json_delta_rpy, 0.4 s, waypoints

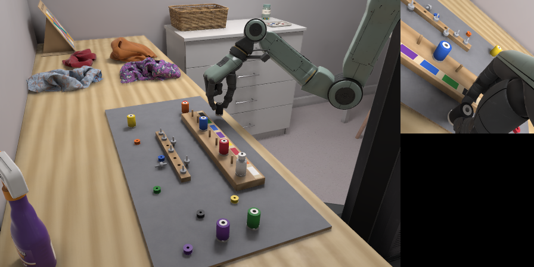R 499 -201 64, 2 0 -100, 100 6 2, 10, tips 19 35 148, 21 75 150, 8 53 78, -14 50 70. Camera 866 746 512, -26 -83 -48, -95 30 0

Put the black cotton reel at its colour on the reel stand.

{"arm": {"position": {"x": 77.9, "y": -6.3, "z": 36.3}, "rotation": {"roll": 0.1, "pitch": 0.1, "yaw": 0.0}, "grip": 0.00, "thumb": {"thumb_x": 1.1, "thumb_y": 8.3, "thumb_z": -2.2}, "index": {"index_x": 1.0, "index_y": -8.5, "index_z": -2.2}, "middle": {"middle_x": -0.1, "middle_y": 0.5, "middle_z": -1.9}, "ring": {"ring_x": 0.0, "ring_y": 2.7, "ring_z": -2.3}}}
